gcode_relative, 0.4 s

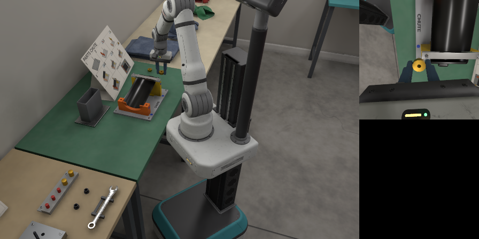R -16 -453 175, 0 0 -100, 72 -70 0, 29. Base. Camera 688 864 1134, -40 -64 -66, -85 53 0

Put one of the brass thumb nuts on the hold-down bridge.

G91 G1 X13.9 Y-10.9 Z-11.1 A-0.3 B0.1 C17.6 S0.0
